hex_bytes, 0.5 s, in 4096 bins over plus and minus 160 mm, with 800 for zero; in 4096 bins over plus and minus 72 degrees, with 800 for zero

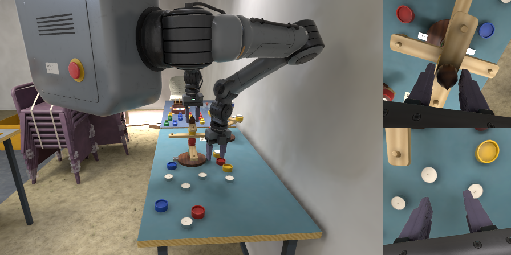R 105 412 840, -5 99 13, 95 0 32, 50. L 7 315 1035, 0 100 0, -98 0 -19, 39. Base. Camera 1336, 0 33 95, 100 -1 0

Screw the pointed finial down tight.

8008008008008008007818057FF7FE7FE7FD19795E800800800
